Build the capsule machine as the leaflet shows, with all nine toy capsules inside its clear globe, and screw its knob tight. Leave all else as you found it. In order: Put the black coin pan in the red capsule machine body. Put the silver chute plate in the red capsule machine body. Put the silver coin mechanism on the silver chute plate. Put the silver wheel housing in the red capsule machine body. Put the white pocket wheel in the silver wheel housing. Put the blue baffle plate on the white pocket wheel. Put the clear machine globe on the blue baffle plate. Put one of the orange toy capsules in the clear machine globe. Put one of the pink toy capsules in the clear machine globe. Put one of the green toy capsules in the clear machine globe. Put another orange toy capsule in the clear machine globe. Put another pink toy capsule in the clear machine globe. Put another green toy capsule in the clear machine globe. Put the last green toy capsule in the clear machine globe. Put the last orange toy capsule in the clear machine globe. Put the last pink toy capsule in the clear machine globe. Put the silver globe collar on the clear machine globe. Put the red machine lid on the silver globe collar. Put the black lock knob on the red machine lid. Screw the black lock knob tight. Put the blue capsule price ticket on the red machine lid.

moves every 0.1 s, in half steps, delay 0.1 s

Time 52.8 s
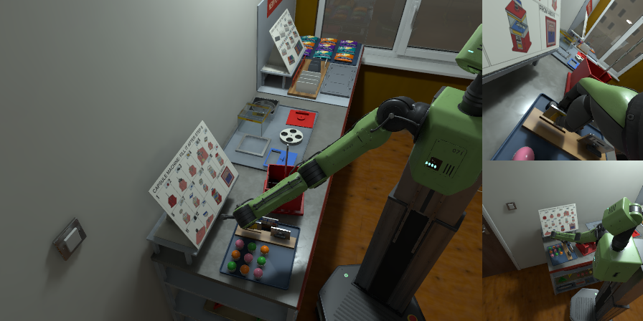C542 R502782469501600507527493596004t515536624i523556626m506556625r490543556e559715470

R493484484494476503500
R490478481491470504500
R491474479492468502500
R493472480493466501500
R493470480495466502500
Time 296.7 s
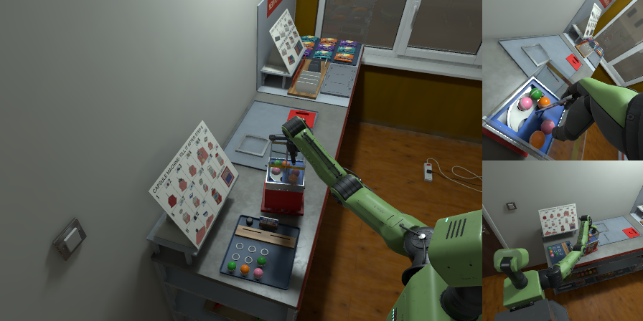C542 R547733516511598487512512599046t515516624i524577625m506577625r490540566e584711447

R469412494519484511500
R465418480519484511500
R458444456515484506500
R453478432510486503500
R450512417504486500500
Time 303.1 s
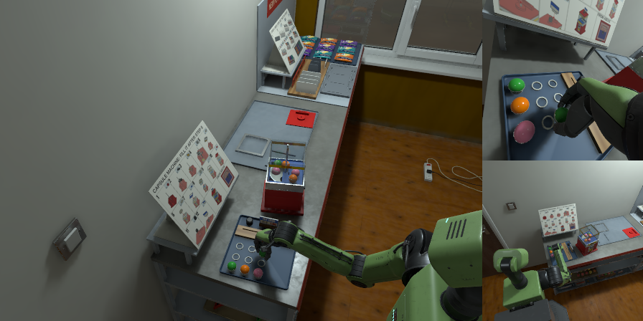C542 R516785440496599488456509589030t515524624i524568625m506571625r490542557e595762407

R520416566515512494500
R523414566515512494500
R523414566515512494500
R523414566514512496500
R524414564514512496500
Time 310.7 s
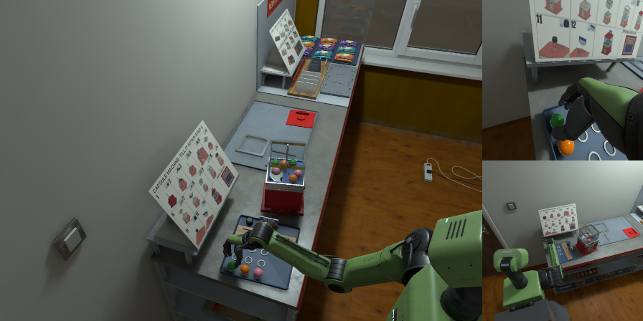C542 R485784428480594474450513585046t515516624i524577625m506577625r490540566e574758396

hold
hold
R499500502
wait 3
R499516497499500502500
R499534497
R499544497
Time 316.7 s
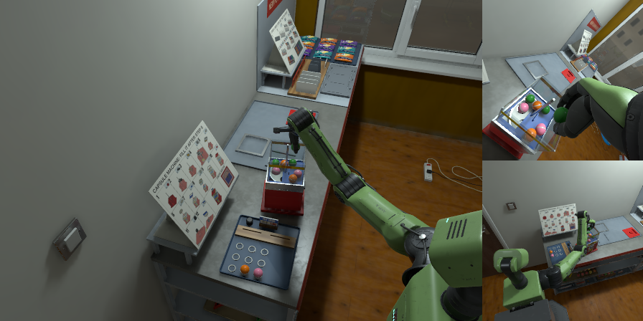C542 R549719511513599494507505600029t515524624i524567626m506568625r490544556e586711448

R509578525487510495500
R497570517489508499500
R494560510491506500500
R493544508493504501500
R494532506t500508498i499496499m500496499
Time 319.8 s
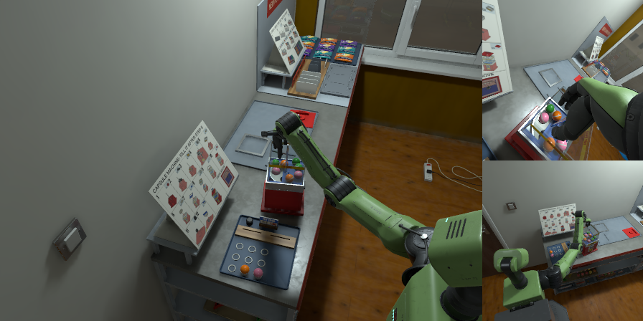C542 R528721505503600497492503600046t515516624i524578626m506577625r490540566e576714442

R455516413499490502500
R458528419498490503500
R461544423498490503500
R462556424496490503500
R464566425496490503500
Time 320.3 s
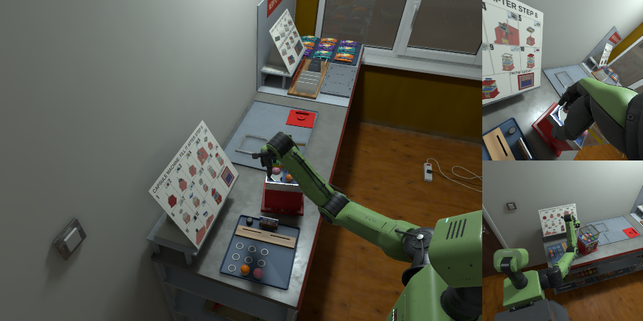C542 R518728484500600497483503599046t515516624i524578626m506577625r490540566e573727434

R466568426495490504500
R466570426494490506500
R468570427494488506500
R470570426494488506500
R472570427493488508500
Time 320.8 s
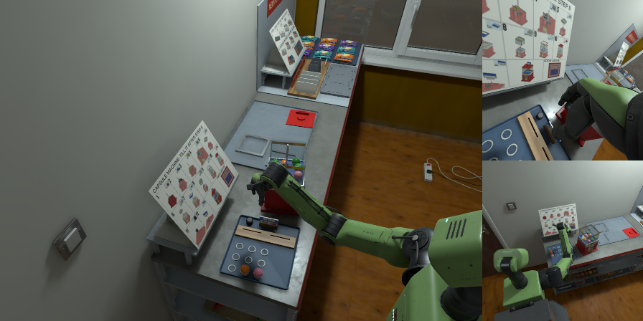C542 R509746464496600493473506596046t515516624i524578626m506577625r490540566e574742423

R473572425492488509500
R476572425492488509500
R477572423492488509500
R479570424491486509500
R479570424490486510500
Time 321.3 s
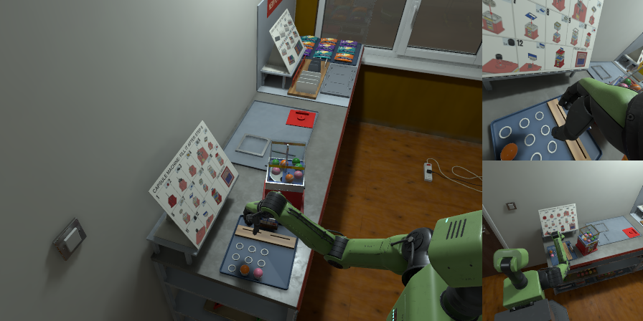C542 R503765445489598486462509592046t515516624i524578626m506577625r490540566e579755409

R479568426491488511500
R484562434491490511500
R487552442492490509500
R490540453494492506500
R493532464495494504500
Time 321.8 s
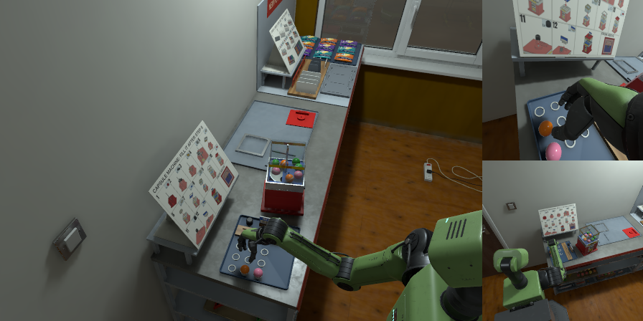C542 R498780427483596477452512587046t515516624i524578626m506577625r490540566e584763396

R496518479
hold
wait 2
R498500499500500500500
R498502499
R500516500
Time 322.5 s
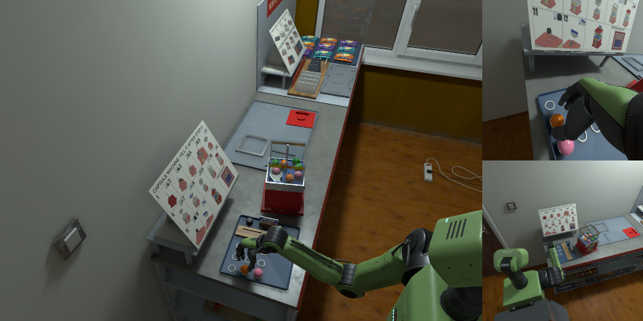C542 R498784424482595475450513586046t515516624i524578626m506577625r490540566e584764394

R501532498499500502500
R501542498
R501542498
R501536498
R501528498499500502500
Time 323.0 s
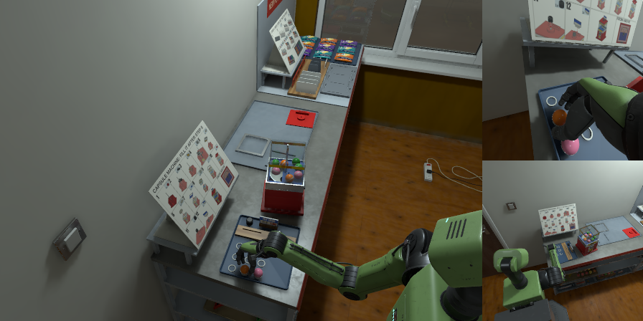C542 R498792423481595474450513585046t515516624i524578626m506577625r490540566e587765392

R500516500
hold
hold
Rt500504500i500494500m501496500
Rt500505500m501495500
Rt500505500i500494500m500495500
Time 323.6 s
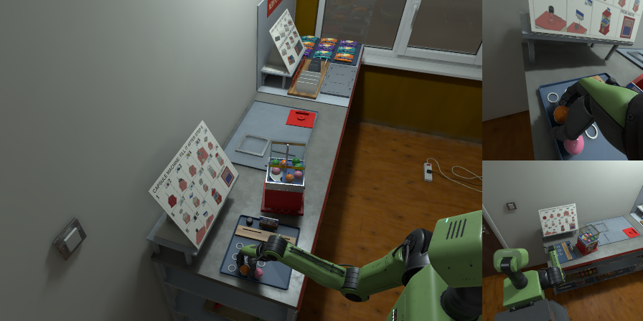C542 R497795423481595474450513585042t515518624i524574626m506575625r490540566e588765392

Rt500504500i499493500m500495500
Rt500504500i499493500m500495500
Rt500504500i500493499m500495500
Rt500501500i500497499m500499500
Rt500505499i500496499m500498499
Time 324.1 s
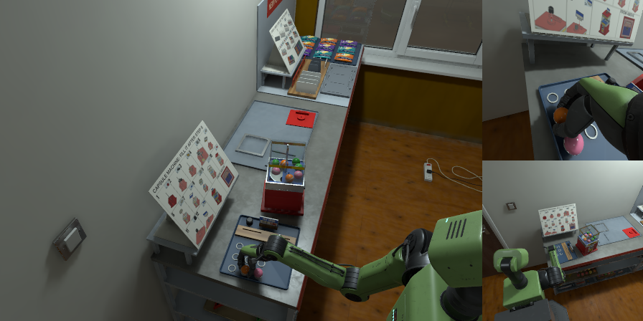C542 R497795424481595474450513586031t515522625i524567626m506569626r490540566e588765392

Rt501510498i499495499m500496498r500500497
Rt501513497i499494498m500494498
R501500498i499493498r500500497
Ri499492498m499493498r500500497
Rt502511498
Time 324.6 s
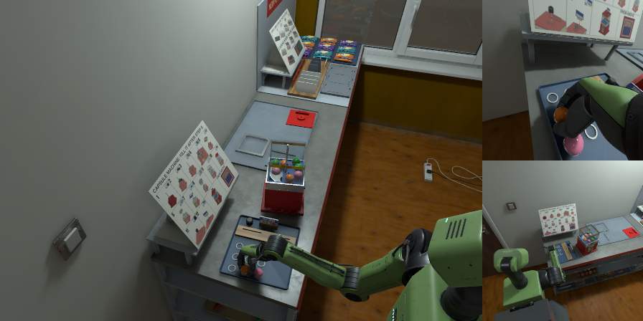C542 R497795423481595474450513585029t515524624i524567626m507569625r490540562e588765392

Rr500500497
hold
R502498501r500501497
R506488510501502498500
R510472524504504497500
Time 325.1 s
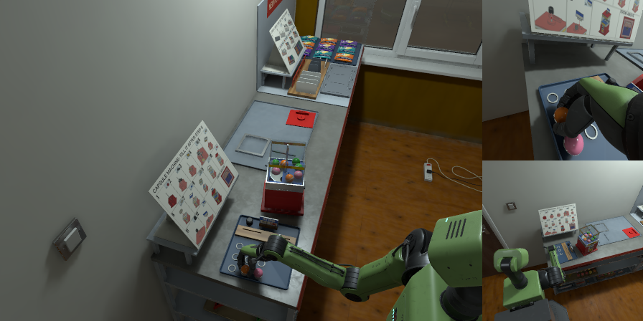C542 R498795424481595474450513586029t515523624i524566626m506568625r490541558e588765393

R515456538506506497500r500501499
R520446550508508493500
R528434561511510492500
R531426568512512491500
R534424570512512491500
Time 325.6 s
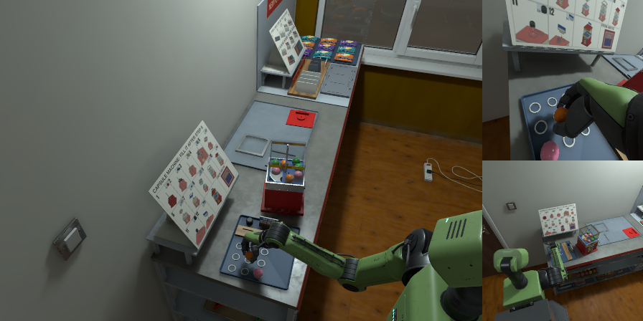C542 R503782436484597483457509590029t515523624i524566626m506568625r490542557e587761404

R534422570514512492500
R534424570514512492500
R535422568512514491500
R537422569512514491500
R537422569514512492500
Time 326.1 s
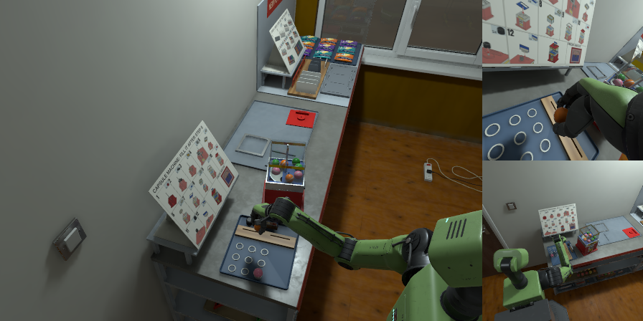C542 R512761454490599496468501595029t515523624i524566626m506568625r490542557e586752419

R538424567514512492500
R541422566513514493500
R542424565513514493500
R542424565511512492500
R543424566511512492500
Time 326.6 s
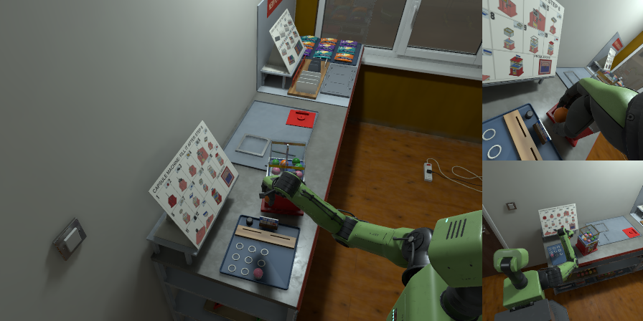C542 R523741472497600508479492597029t515523624i524566626m506568625r490542557e586740432

R546426565511512492500
R547432563510512494500
R547438563508514493500
R551448565506514494500
R555458565502516492500
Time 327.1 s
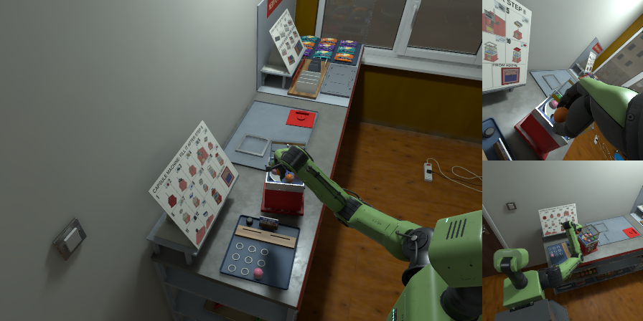C542 R535723490504599516490485598029t515523624i524566626m506568625r490542557e589727442

R561472566499518490500
R565484568494520490500
R553504564487520490500
R536526555479518493500
R516548546475514495500
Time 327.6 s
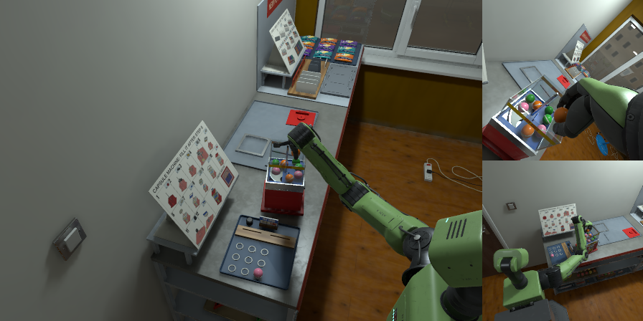C542 R549720507514599507506492600029t515523624i524566626m506568625r490542557e591717447

R500560537476510498500
R495562529478506499500
R496556523481506501500
R496546516486504501500
R496534511490502501500t500509498i499494499m501496499r500501499
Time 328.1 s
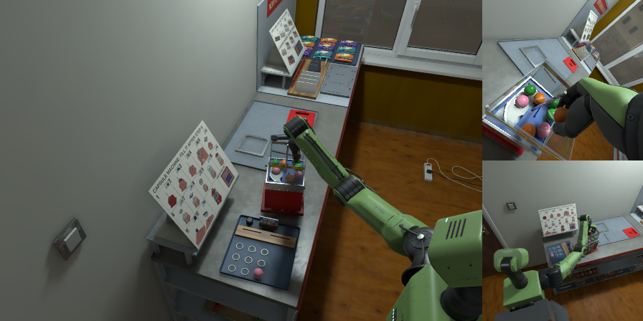C542 R550734514515598485513513598029t515523624i524566626m506568625r490542557e585713447

R497516505t500503500i500498500m500499500r500501500
Rt500499500i500501500m500501500r500499500
Rt500498500i500502500m499502500r500499501
Rt500497500i500504500m500503500
Rt500496500i500504500m500504500
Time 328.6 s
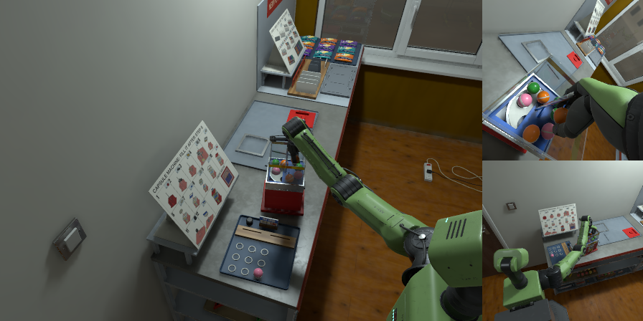C542 R550738515515597482514516598033t515521625i524568626m506570625r490542557e584712447

Rt500495500i500509500m500507500r500499504
Rt500497500r500499505
R500500500m500504500r500498506
Rr500499505
hold
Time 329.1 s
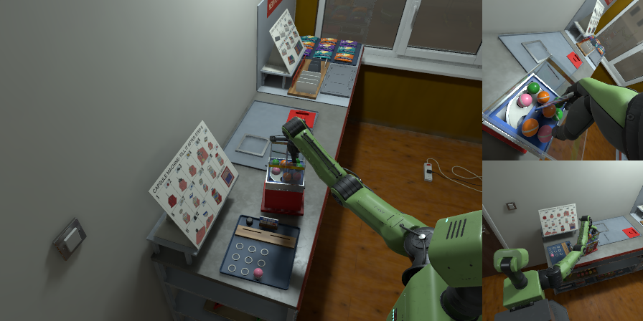C542 R550738515515597482514516598046t515516625i524577626m506577626r490540563e584712447

Ri499500500r500500502
hold
hold
hold
hold
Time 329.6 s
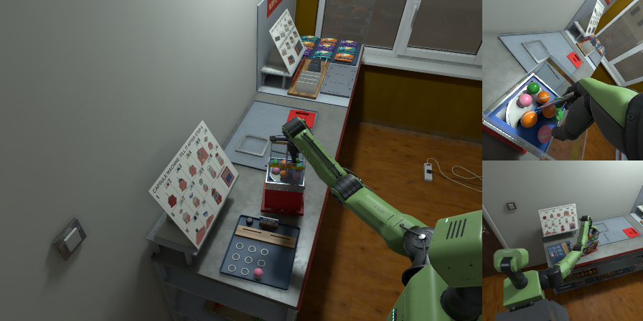C542 R550738515515597482514516598047t515516625i524578626m506577626r490540566e584712447

hold
hold
hold
hold
R493480501503498502500
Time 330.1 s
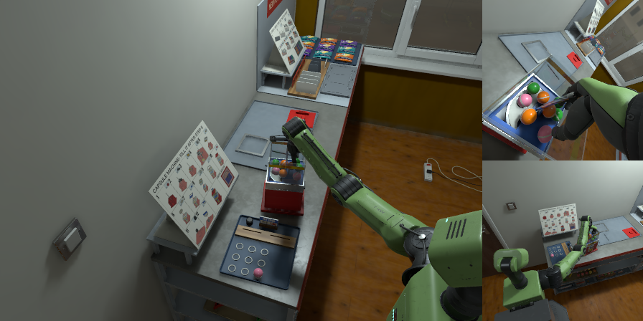C542 R550738515515597482514516598047t515516625i524578626m506577626r490540566e584712447

R486460501508494507500
R480434503515492511500
R474420501520490513500
R470414492522488514500
R466422479521488512500
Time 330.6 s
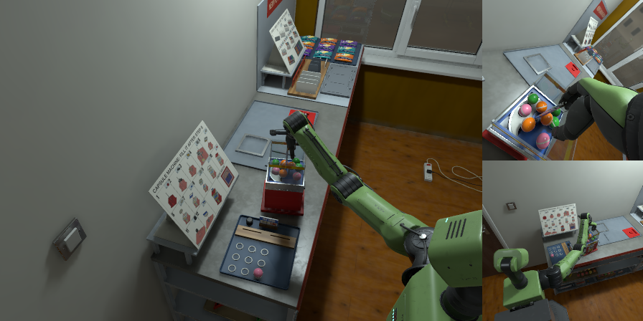C542 R544723516508600494506505600047t515516625i524578626m506577626r490540566e583710447

R459448454517488510500
R455480433513490505500
R455512417508490502500
R458534412505492503500
R459546413503492504500
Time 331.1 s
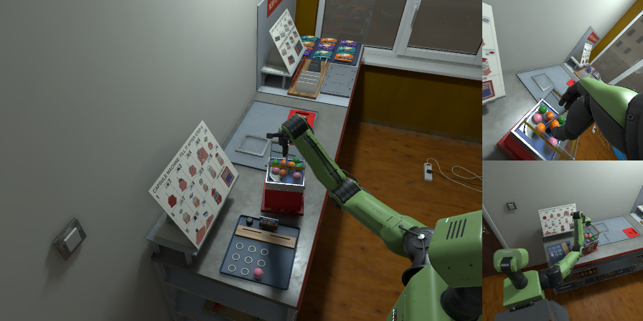C542 R534716501501600508497492600047t515516625i524578626m506577626r490540566e582720443

R466552417501492503500
R468558418500490504500
R470562419498490503500
R472566420495488504500
R474568419494488503500
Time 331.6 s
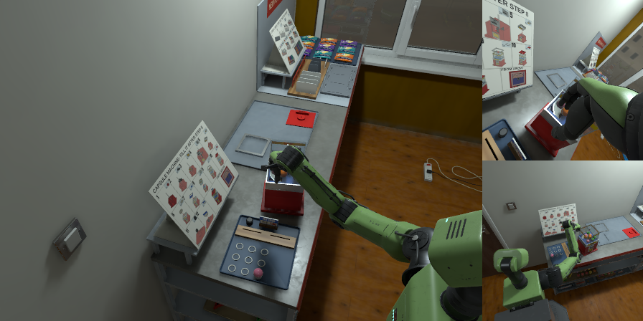C542 R525731480497600509488491599047t515516625i524578626m506577626r490540566e584735435

R478566417493488505500
R479564415490488506500
R480564413488486505500
R482564414486486504500
R481566416486486504500
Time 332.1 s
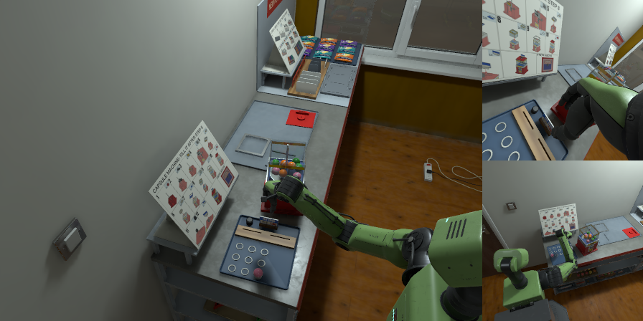C542 R520748458492600500477498597047t515516625i524578626m506577626r490540566e586749422

R480570418486484504500
R478572421485484506500
R477572423487484507500
R477572423486482508500
R478574426488482509500
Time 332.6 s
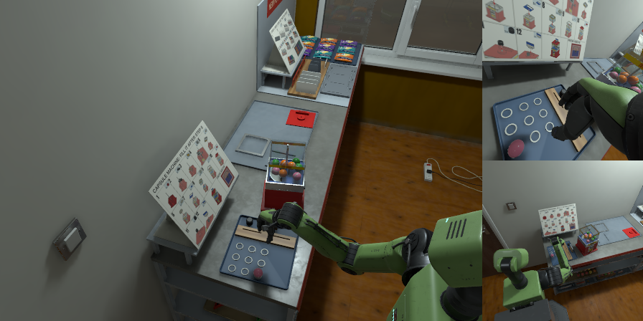C542 R515767437488598487463508593047t515516625i524578626m506577626r490540566e590761406

R480568434489484508500
R481558444490488506500
R484544454493490505500
R489534466495492504500
R495518481498496503500
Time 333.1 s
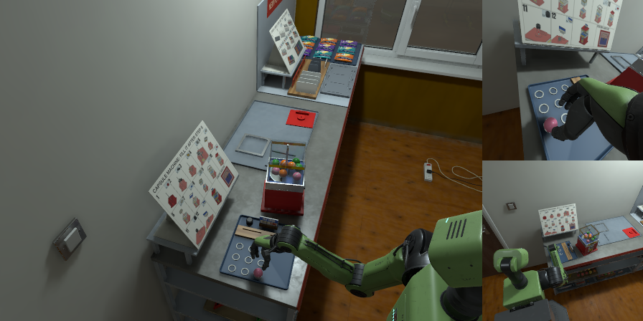C542 R510782422485596477452513587047t515516625i524578626m506577626r490540566e594767394

R498508492
hold
hold
R500498500500500500500
hold
R500508500
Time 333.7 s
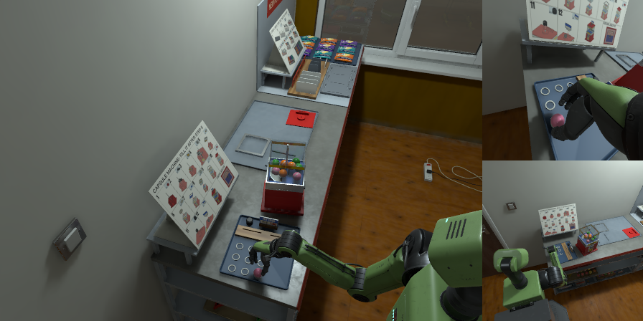C542 R510783420484596476450513586047t515516625i524578626m506577626r490540566e594767393

R500526500
R501540498
R501544498499500502500
R500538500
R502530501
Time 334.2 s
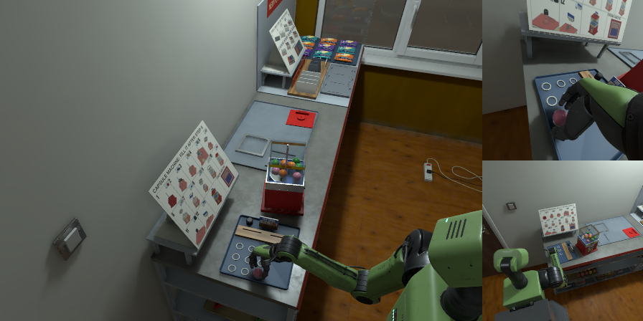C542 R510792420483595475450513586047t515516625i524578626m506577626r490540566e598768391

R502520501
R500510500
R500502500500500500500
hold
Rt500505500i500493500m500495500
hold
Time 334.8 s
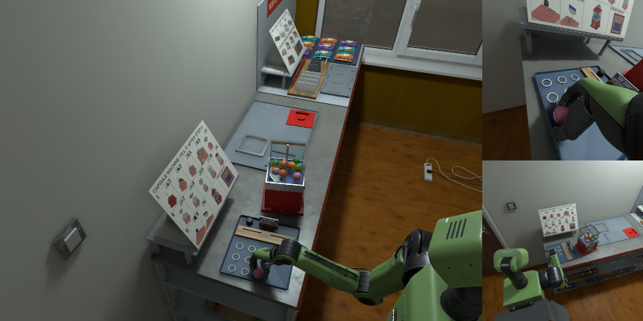C542 R510795420483595475450513586046t515516625i524577626m506577626r490540566e599768390

Rt500505500i500493500m500495500
Rt500505500i500498500m500495500
Rt500505500m500495500
Rt500505500m500495500
Rt500502499i500496499m500498499
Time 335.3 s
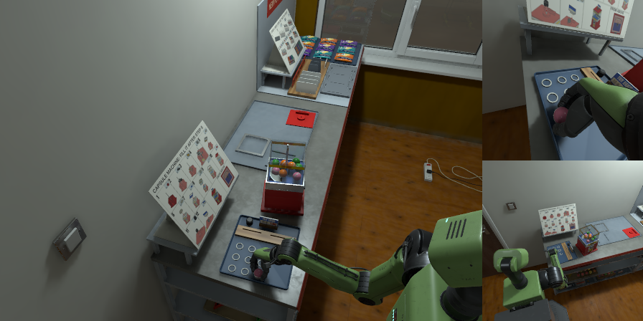C542 R510795420483595475450513586032t515523625i524570626m506570626r490540566e599768390

Rt500506498i500494498m500497498r500500499
Rt500511497i499493498m500495497r500500497
Rt501511498i499495499m500496499
Rt501508499i500497500r500500497
Rr500500497
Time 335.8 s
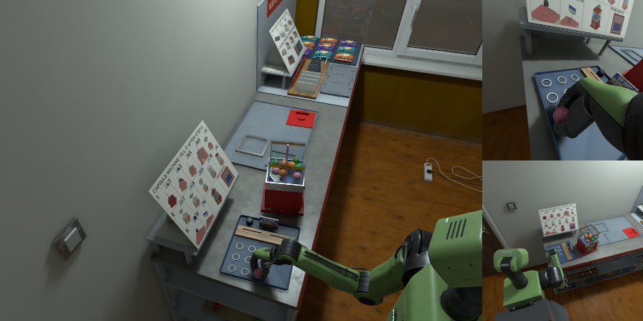C542 R510795420483595475450513586030t515524624i524568625m506569625r490540563e599768390

Ri499496499
Rr500501497
hold
hold
Rr500501498
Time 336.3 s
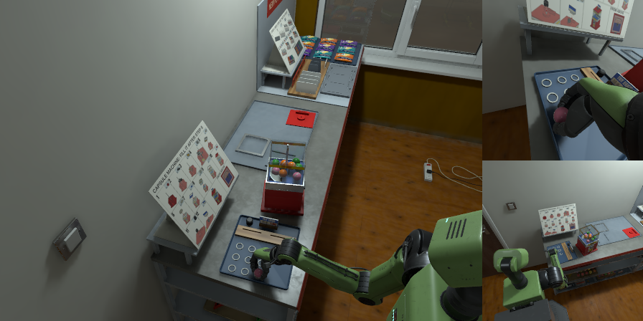C542 R510795420483595475450513586030t515524624i523568625m506569625r490541558e599768390

R497500501
hold
hold
hold
R505486512501502498500
R508472527505504496500
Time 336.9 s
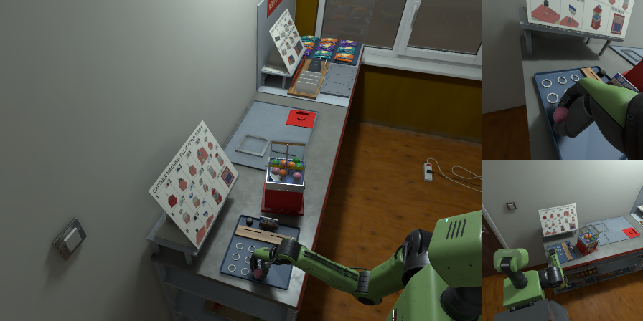C542 R510795420483595475450514586030t515524624i523568625m506569625r490542557e598768391

R512454544508506493500
R515440554509510491500
R517428564512512491500
R519424568512512491500
R523422570513512489500
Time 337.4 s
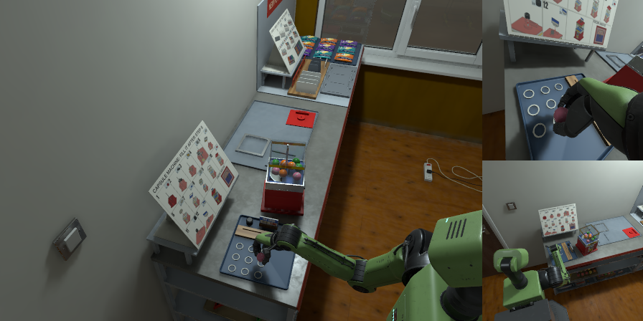C542 R513781434488598484458509590030t515524624i523568625m506569625r490542557e594763404

R523422570513512489500
R524422568514512492500
R525422569514512492500
R525422569514512492500
R527422570512512491500
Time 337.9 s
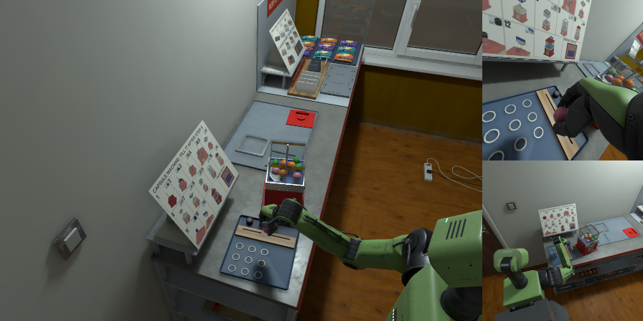C542 R520760452495600497469501595030t515524624i523568625m506569625r490542557e590752420

R527424570513512493500
R527424570515512494500
R528426573514510496500
R530428574514510496500
R532430573514510496500
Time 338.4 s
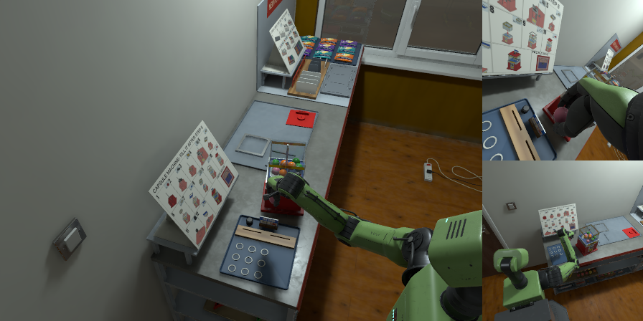C542 R527740471501600509479491597030t515524624i523568625m506569625r490542557e588740433

R533430571514512496500
R536434571509512496500
R538440567507512495500
R543450566506514494500
R551458568501516494500
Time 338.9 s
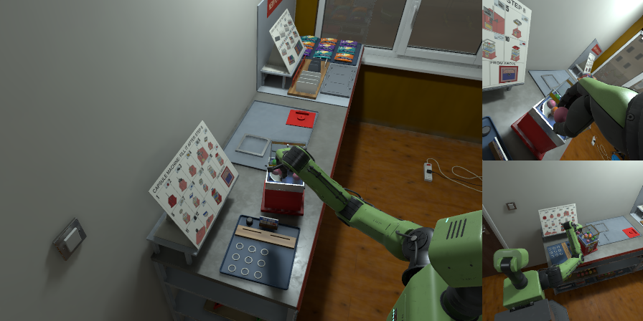C542 R536723490506598517488484598030t515524624i523568625m506569625r490542557e590727442

R558470569496520491500
R560484568489522491500
R548506561483520493500
R531528552480516495500t500509498i500496499r500501499
R513548542477512496500t500510498
